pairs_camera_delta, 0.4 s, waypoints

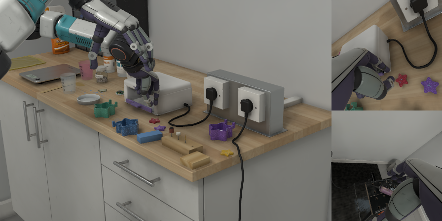R -87 -95 1100, 3 94 34, 99 1 -13, 93, tips 15 -10 122, 21 103 119, 4 105 123, -13 105 119, -28 101 98. L -54 -22 1708, -2 96 27, -51 22 -83, 0, tips 22 -50 117, 21 -81 123, 7 -36 87, -9 -32 81, -18 -32 72. Camera 627, -3 -94 -34

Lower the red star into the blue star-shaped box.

R: position x=+2 y=-1 z=+3 rotation rx=+0.0 ry=-0.3 rz=-0.1 | L: position x=-2 y=+0 z=+3 rotation rx=+0.0 ry=-0.3 rz=+0.0 thumb thumb_x=+0 thumb_y=+0 thumb_z=-1 index index_x=+1 index_y=+0 index_z=+1 middle middle_x=+0 middle_y=+0 middle_z=+1 ring ring_x=+0 ring_y=+0 ring_z=+0 little little_x=+0 little_y=+0 little_z=+0
